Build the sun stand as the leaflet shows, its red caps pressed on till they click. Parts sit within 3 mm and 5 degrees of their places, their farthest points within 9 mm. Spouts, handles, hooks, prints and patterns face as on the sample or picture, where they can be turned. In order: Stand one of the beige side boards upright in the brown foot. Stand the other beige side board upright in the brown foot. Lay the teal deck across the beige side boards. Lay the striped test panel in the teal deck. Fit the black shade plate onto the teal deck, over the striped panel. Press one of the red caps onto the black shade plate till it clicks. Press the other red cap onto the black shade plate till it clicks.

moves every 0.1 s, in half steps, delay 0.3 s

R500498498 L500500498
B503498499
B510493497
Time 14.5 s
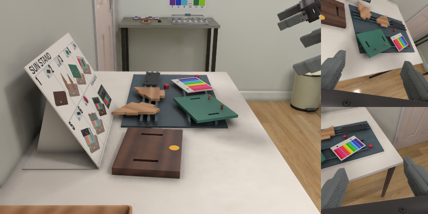C523 R607550565420550533528483594094e660456570 L579551444435550558539457581094e638457414

B521485493
B532478490
B540472487
L490502501 B547467485
B551464483
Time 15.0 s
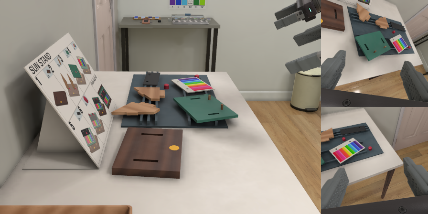C523 R601549568420550535530483594094e652456572 L571551447436550559541457581094e628457416

B554462483
B553462483
B551463483
B547467484
B541471487
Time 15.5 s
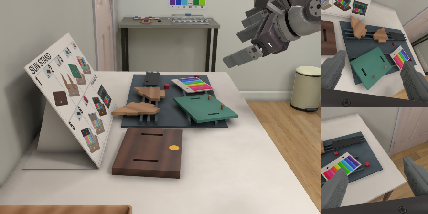C523 R574550580423550539536483592094e627456581 L537551462440550562545457578094e593456427

B532477490
B522485493
B512492496
hold
hold
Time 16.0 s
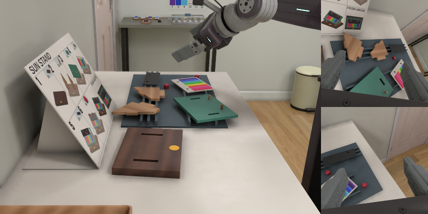C523 R554550591425550542540483590094e609456588 L512551474443551565549457576094e568456436

hold
hold
hold
hold
hold
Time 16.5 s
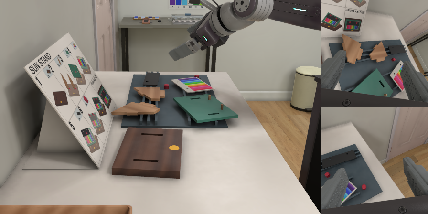C523 R555550591425550543540483590094e608456588 L513551474443550565549457576094e567456436

hold
hold
hold
hold
hold
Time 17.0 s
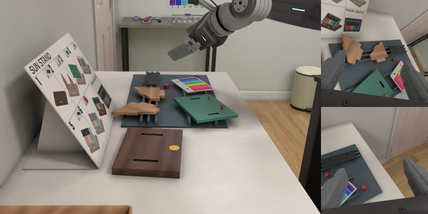C523 R555550591425550543540483590094e608456588 L512551474443550565549457576094e567456436

hold
R482510484501496494500
R459522467499490486500
R437534452496484476500
R422542441497480470500e330514519
R413546433498478467500e292514492
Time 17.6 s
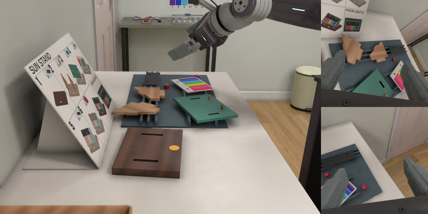C523 R552551589425552541538482591094e601458591 L512551474443550565549457576094e567456436

R414546428498476467500e278506450
R416546428496476468500e288494408
R419544429496478468500e316484381
R419544431496478468500
R419544429496478468500
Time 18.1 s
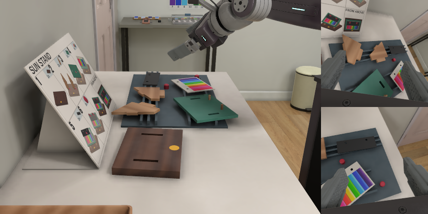C523 R532563574436572526514478597094e551460583 L512551474443550565549457576094e567456436

R419544431496476468500
R422542433496476468500
R424540432496476466500
R424540432496478466500
R426540434496478468500
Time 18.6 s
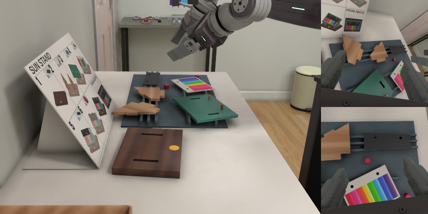C523 R511576557456589513488480597094e522457553 L512551474443550565549457576094e567456436

R429538439497478470500
R450528457499482478500
R471514474499490486500
R482508484498494492500
R481508482496494493500
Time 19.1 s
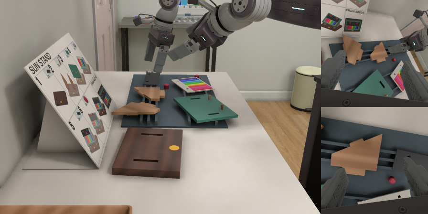C523 R491587540482598504465490593094e513462536 L512551474443550565549457576094e567456436

R480508476494494493500
R483508482500494492500
R483508490504494493500
R483510490504494491500
R476512479500492490500
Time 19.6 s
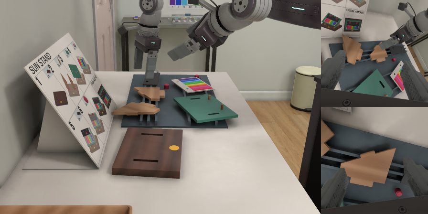C523 R485590535490599500458496591094e509466534 L512551474443550565549457576094e567456436

R473514474497492488500
R481510482498494492500
R492502492
hold
hold
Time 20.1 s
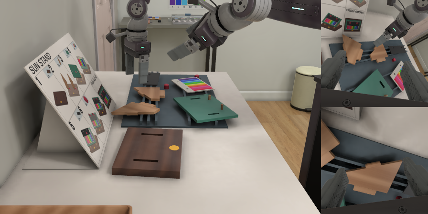C523 R479594531500600500452500588094e507472530 L512551474443550565549457576094e567456436

hold
hold
R504498499
R504496499
R504496499
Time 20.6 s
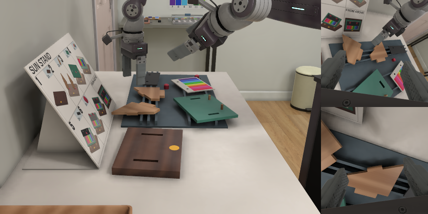C523 R478594530500600500452500588094e507473530 L512551474443550565549457576094e567456436

hold
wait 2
R506512501500500500460
R513528501501500498460
R515540501501500498463
R515542501500498500500
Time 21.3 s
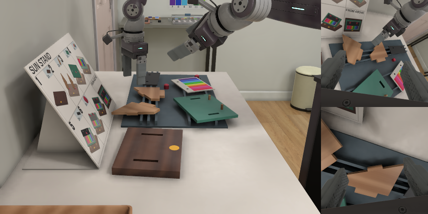C523 R479594530500600500452500588094e507473530 L512551474443550565549457576094e567456436

R511538501
R506530501
R506524501
R504518499
R504510501
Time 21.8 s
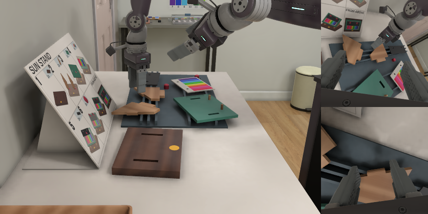C523 R481605531501600500451500587051e506482530 L512551474443550565549457576094e567456436

R504500501
hold
hold
R502498500
R502498500500500500460
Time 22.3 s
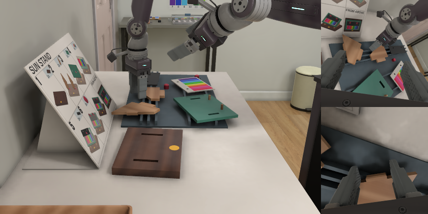C523 R482608531501600500451500587051e505484530 L512551474443550565549457576094e567456436

R502498500500500500460
R502498500500500500460
R502498500500500500490
R502486500500500500490
R502468500500500500490
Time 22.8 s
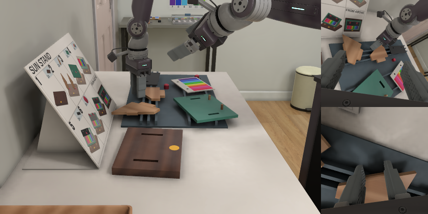C523 R482608531501600500451500587033e505484530 L512551474443550565549457576094e567456436

R502454500
R504450499
R504460499
R502480500
hold
hold
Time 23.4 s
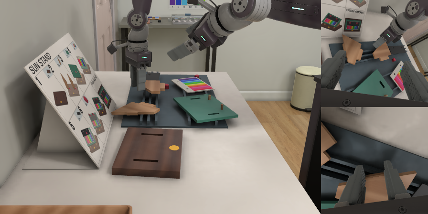C523 R482599531501600500451500587033e507475530 L512551474443550565549457576094e567456436

hold
R504474499
R504448499
R502420500
R504402499
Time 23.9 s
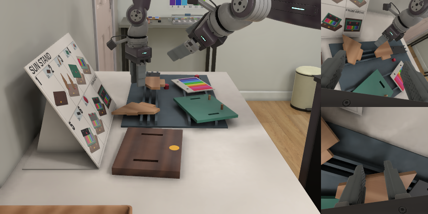C523 R482598531501600500451500587033e507473530 L512551474443550565549457576094e567456436

R504390499
R501388498
R501390498
R504396499
R504414499
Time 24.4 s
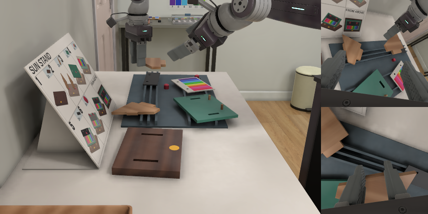C523 R482575531500600500451500587033e515452530 L512551474443550565549457576094e567456436

R502436500
R502466500
hold
hold
hold
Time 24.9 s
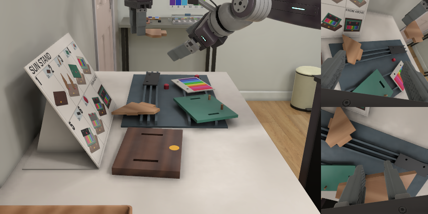C523 R482553531501600500451500587033e523439530 L512551474443550565549457576094e567456436

hold
R504504499e500506498 L504504499e500508500
R504516499e500518498 L502516500e500520500
R504530499e500532498 L502532500e498532500
R502542500e498542499 L502544500e496544499
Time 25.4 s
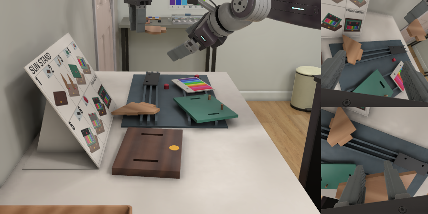C523 R482553531501600500451500587033e523439530 L512551474443550565549457576094e567457436

R502548500e494548499 L502548500e496550499
R502544500e496544499 L502544500e498546499
R502540500e498542499 L504540499e498542500
R504536499e500540498 L504536499e500538500
R504536499e500540498 L504538499e500540500
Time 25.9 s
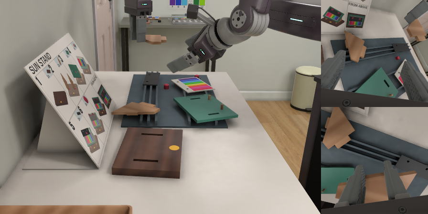C523 R482563531501600500451500587033e522450530 L512561474443550565549457576094e566468436

R502534500e500538498 L502536500e500538500
R502534500e500538498 L502536500e498538500
R502536500e500538498 L502536500e498538500
R502536500e500538498 L504536499e500538500
R502536500e500538498 L502536500e500538500
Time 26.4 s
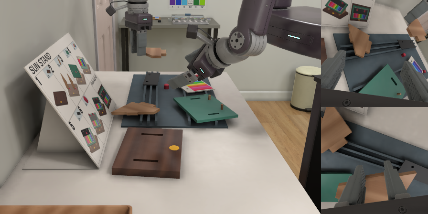C523 R482574531501600500451500587033e522460530 L512572474443550565549457576094e566478436

R502534500e500538498 L502534500e500538500
R502532500e502536500 L502534500e500536500
R502534500e500538498 L502536500e500538500
R504536499e500538498 L502536500e500538500
R504530499e502534500 L504530499e502532500
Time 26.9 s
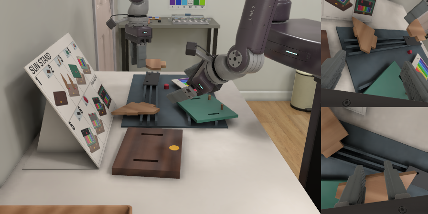C523 R482584531501600500451500587033e522470530 L512582474443550565549457576094e566488437

R502518500e506526499 L501518498e504522499
hold
L502500500
hold
hold
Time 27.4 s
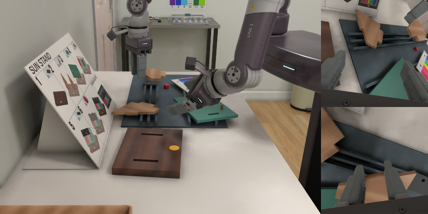C523 R482591531501600500451500587033e523477530 L512589474443550565549457576094e567494436

hold
R503498479502494510500 L498492482495508505500
R502496456505486521500 L493486465490518511500
R500492432506476532500 L488478443486528518500
R499490420505472538500 L487476431484534520500
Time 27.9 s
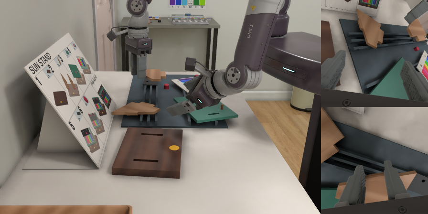C523 R482591531500600500451500587033e524476529 L512589474443550565549457576094e567494435

R500490432501476531500 L490480441485528516500
R503492454498484519500 L493488463490518509500
R503496472499490513500 L495492479494512508500
R504498474499490513500 L495490479494512508500
R508498467499488515500 L495488472492514508500
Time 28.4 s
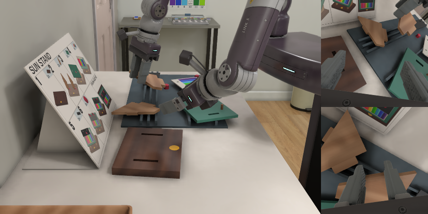C523 R482589515474597502437482575033e530472519 L509584459452551572571474566094e565492425

R506496457498484517500 L493486463490518511500
R506496449497480519500 L491484457489520513500
R507494438494476524500 L488482450487524515500
R507494428491472529500 L487478439484530518500
R508492424489470530500 L487476429481536521500
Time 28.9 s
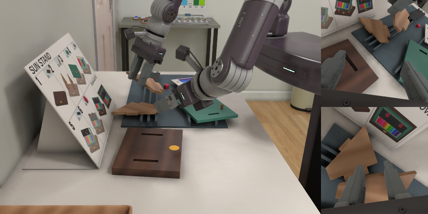C523 R481588506461592496431474568033e546481518 L507581452458553574581485556094e564492420

R507494445490476519500 L483474422481538521500
R504498476 L486482442485528516500
L493492473
hold
hold
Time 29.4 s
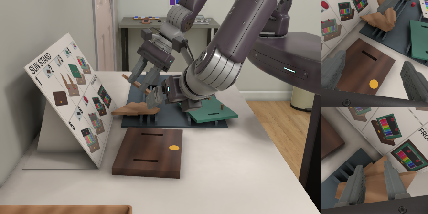C523 R482586490445581480425463554033e558489519 L503576434471558576595507531094e562493412

hold
hold
hold
R500500502 L501498504
R502500501
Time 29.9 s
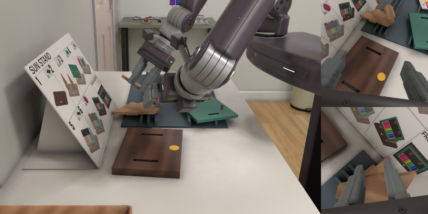C523 R482587490445581479425463554033e558489519 L502575433472559576595509528094e562493412

hold
hold
hold
R503496479491492504500 L499494486495508505500
R504494456484482510500 L493488471492516508500
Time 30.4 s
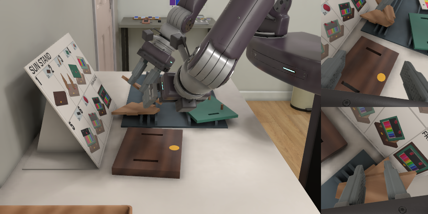C523 R482587490445581479425463554033e558489519 L502575433472559576595509528094e562493412

R507492430475472514500 L488482451487524514500
R509488411469466518500 L485478438484530518500
R513486404466462519500 L483476432482532521500
R515482402464460519500 L484476434484532518500
R517482403461460518500 L487480448487526514500
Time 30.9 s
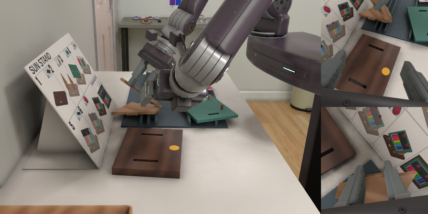C523 R483586479444573461420464548033e553488516 L500573426477562575597518515094e560494408

R517482403462460520500 L491488465490518511500
R517482403462460520500 L496494484
R518482405464460519500 L499496496
R521480408464460519500
R521480410464460519500e445562460 Le498504500
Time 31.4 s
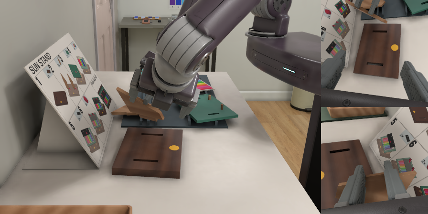C523 R486582453453546424413462531033e544497511 L497568412485568572594531490094e557497403

R522482412464460519500
R519486419466462519500
R516502440473472515500
R512516466483484508500
R509514485491492504500
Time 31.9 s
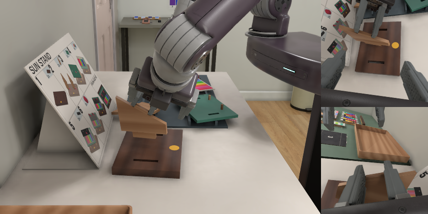C523 R490578429479512403412454513033e532514501 L496568411485568572594531490094e557497403

hold
hold
hold
hold
hold
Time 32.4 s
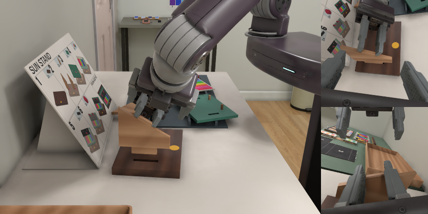C523 R492580422490500400414451509033e530523499 L496568411485568572594531490094e557497403

R500498502
R499496502
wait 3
R503506505
R506516507500502500500
R506522509
R504520509501502498500
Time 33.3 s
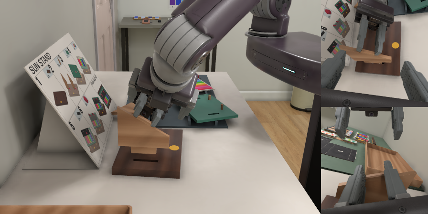C523 R491580422490500400413451509033e530523499 L496568411485568572594531490094e557497403

R501512506
R503502503
hold
hold
hold
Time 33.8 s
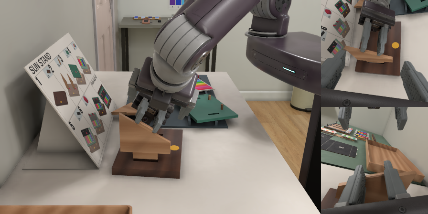C523 R492585424489501401413452509033e530525499 L496568411485568572594531490094e557497403

R500500500
R500504500
R500508500
R502508501
R502506501
R502510501
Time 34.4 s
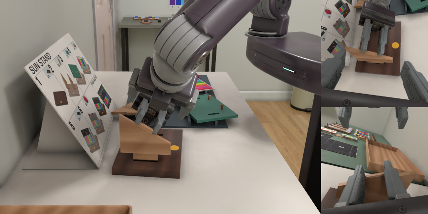C523 R492586423489501401413452509033e530527499 L496568411485568572594531490094e557497403

R500512502
R500514502
R500516502
R500518502
R500516502
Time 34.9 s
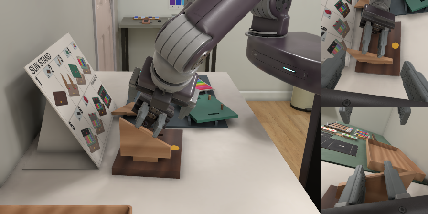C523 R492587423489500401413451510033e529529499 L496568412485568572594531490094e557498403

R500514502
hold
R502510501
hold
hold
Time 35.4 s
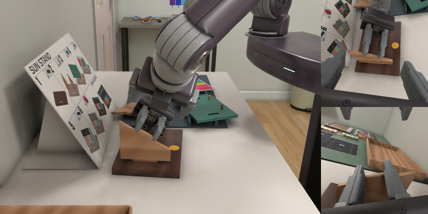C523 R492589423489499401413451510033e529531498 L496568412485568572594531490094e557498403

R501514504504500499500
R501522504506500499500
R501524506
R501528506508502498500
hold
R503530503
hold
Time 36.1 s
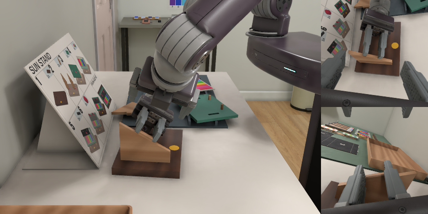C523 R492590423490498401414450510033e528533498 L497568412485568572594531490094e556498403

R503530503511500495500
hold
hold
R503520503508500498500
R503514503504500499519
R502512501
R505514503504500501500
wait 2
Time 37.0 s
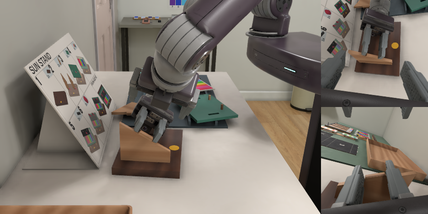C523 R492590424490497401414450510052e528533499 L496568412485568572594531490094e556498403

R504508516
R505502528
R505484538
R505460538
R506452532
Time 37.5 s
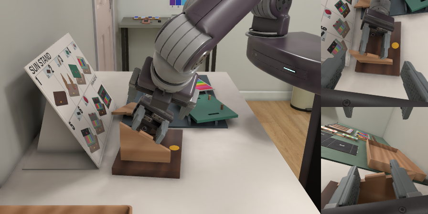C523 R492590425490498401414450510052e528532500 L496568411485568572594531490094e557498403

R507460521
R504478509
R501492504
Re505504503
hold
